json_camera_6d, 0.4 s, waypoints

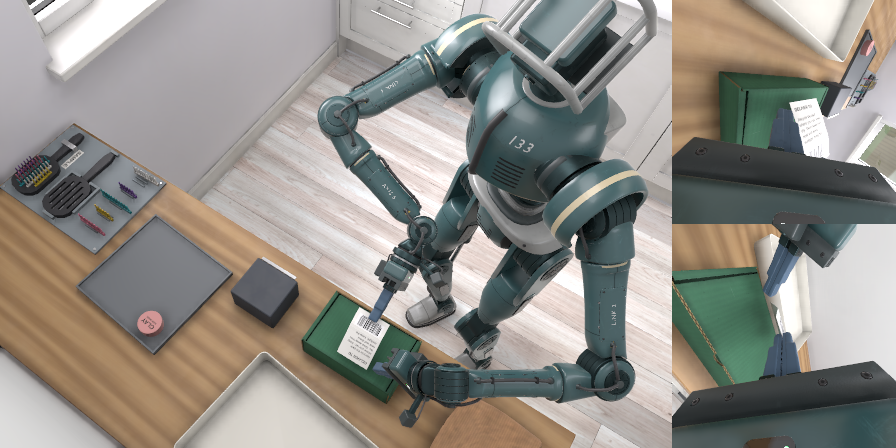R 84 197 1300, -48 88 1, -25 -13 -96, 0. L 94 308 1290, -57 6 82, -62 -69 -37, 0. Base. Camera 1380, 0 -52 -86
{"right": {"position": [0.084, 0.197, 1.300], "rotation": [0.841, 0.463, -0.279, -0.248, -0.126, -0.960], "gripper": 0.000}, "left": {"position": [0.094, 0.308, 1.290], "rotation": [-0.544, 0.718, -0.434, -0.617, -0.693, -0.373], "gripper": 0.000}, "base": [0.000, 0.000, 0.000]}

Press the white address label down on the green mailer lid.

{"right": {"position": [0.081, 0.200, 1.311], "rotation": [0.842, 0.463, -0.279, -0.249, -0.126, -0.960], "gripper": 0.000}, "left": {"position": [0.094, 0.309, 1.290], "rotation": [-0.544, 0.718, -0.433, -0.617, -0.693, -0.373], "gripper": 0.000}, "base": [0.000, 0.000, 0.000]}
